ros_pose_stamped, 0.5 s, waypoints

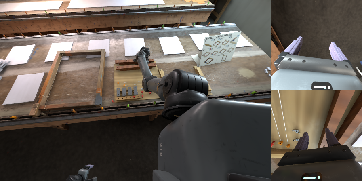R 180 -795 864, 1 -9 -100, 59 -81 8, 58. L 463 128 783, 0 0 -100, 0 100 0, 94. Base. Head -83 60. Camera 168 -66 1654, 6 -49 -87, -99 -12 0
right_pose: {position: {x: 0.1803, y: -0.7954, z: 0.8638}, orientation: {x: 0.951, y: 0.307, z: -0.006, w: 0.043}}
right_gripper: {position: 0.0578}
left_pose: {position: {x: 0.4632, y: 0.1283, z: 0.7833}, orientation: {x: 0.000, y: 1.000, z: 0.000, w: 0.000}}
left_gripper: {position: 0.0940}
base: {forward: 0.0000, left: 0.0000, turn_left: 0.000}
head: {pan: -1.451, tilt: 1.052}

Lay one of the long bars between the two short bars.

right_pose: {position: {x: 0.2571, y: -0.8364, z: 0.8664}, orientation: {x: 0.991, y: 0.115, z: 0.005, w: 0.061}}
left_pose: {position: {x: 0.4633, y: 0.1280, z: 0.7833}, orientation: {x: 0.000, y: 1.000, z: 0.000, w: 0.000}}
base: {forward: -0.0001, left: 0.0000, turn_left: 0.000}
